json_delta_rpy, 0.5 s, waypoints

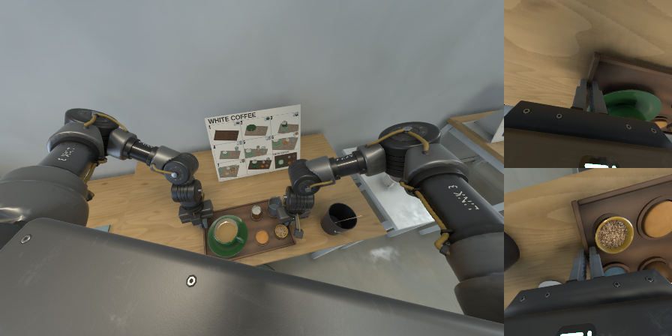R 363 -85 891, -4 -2 -100, -41 91 0, 8. L 284 244 893, -20 -9 -98, 42 -91 0, 8. Base. Head 11 54. Camera 124 15 1566, 57 11 -81, 20 -98 0

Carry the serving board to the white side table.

{"right": {"position": {"x": -0.4, "y": -0.2, "z": 28.4}, "rotation": {"roll": 0.0, "pitch": 0.2, "yaw": -0.1}, "grip": 0.00}, "left": {"position": {"x": -0.5, "y": 0.1, "z": 28.5}, "rotation": {"roll": 0.0, "pitch": 0.1, "yaw": 0.2}, "grip": 0.00}, "head": {"pan": -1.0, "tilt": 0.0}}
